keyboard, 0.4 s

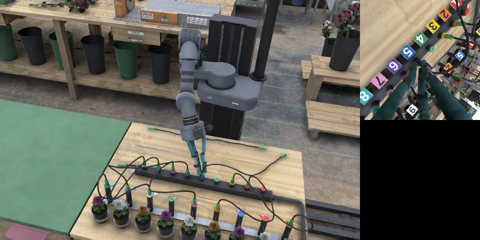R 107 982 882, 23 82 -52, 95 -31 -7, 15. Base. Camera 1861, 1 63 78, 100 -2 0

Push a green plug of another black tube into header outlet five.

> f1 i1 z11
